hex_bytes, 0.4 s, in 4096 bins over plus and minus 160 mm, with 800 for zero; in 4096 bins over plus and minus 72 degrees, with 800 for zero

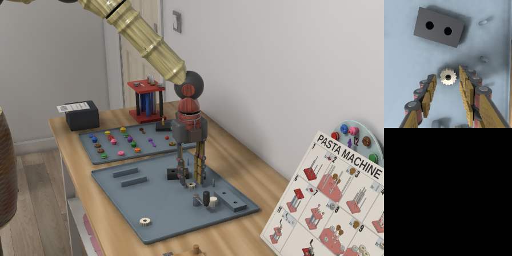R -13 706 1386, 0 100 0, 92 0 40, 37. Base. Camera 745, 0 37 93, 100 1 0

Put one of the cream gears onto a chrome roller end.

7FF805873800800800B7A800800800
